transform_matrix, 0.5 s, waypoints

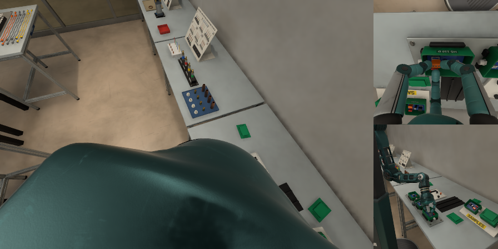R -17 -388 63, 11 -20 -97, 97 25 6, 15, tips 0 -18 152, 17 10 152, -8 5 149. Base. Camera 85 26 859, 39 19 -90, 43 -90 0
matrix: -0.231 0.966 0.113 -0.017 0.948 0.250 -0.195 -0.388 -0.217 0.062 -0.974 0.063; gripper: 0.015; thumb: 0.000 -0.018 0.152; index: 0.017 0.010 0.152; middle: -0.008 0.005 0.149
base: 0.000 0.000 0.000

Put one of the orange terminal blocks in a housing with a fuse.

matrix: -0.233 0.967 0.104 -0.016 0.948 0.250 -0.199 -0.388 -0.219 0.052 -0.974 0.060; gripper: 0.000; thumb: 0.000 -0.013 0.150; index: 0.011 0.006 0.149; middle: -0.009 0.005 0.149
